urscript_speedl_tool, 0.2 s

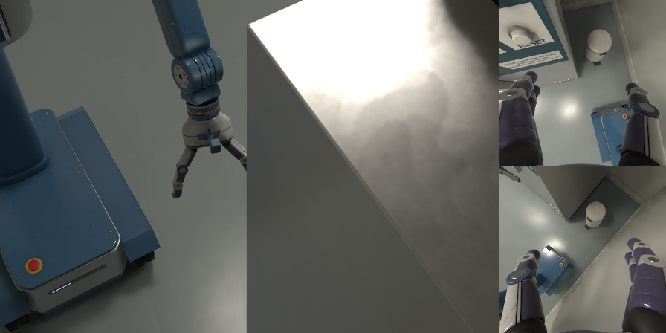R -531 1146 601, 44 89 -15, -30 -1 -95, 126, tips 0 -75 146, 12 74 147, -12 74 147. L -60 1379 783, 12 87 -48, -97 1 -23, 126, tips 0 75 145, 12 -74 147, -12 -74 147. Camera 2439, 0 86 51, 100 0 0

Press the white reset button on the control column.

speedl(in_tool([0.000, 0.000, 0.000, 0.00, 0.00, 0.00]), a=5) # right
rq_move(0) # right
set_thumb([0.000, 0.000, 0.000]) # right
set_index([0.000, 0.000, 0.000]) # right
set_middle([0.000, 0.000, 0.000]) # right
speedl(in_tool([-0.174, 0.059, -0.093, -0.01, -0.33, 0.01]), a=5) # left
rq_move(0) # left
set_thumb([0.000, 0.000, 0.000]) # left
set_index([0.000, 0.000, 0.000]) # left
set_middle([0.000, 0.000, 0.000]) # left
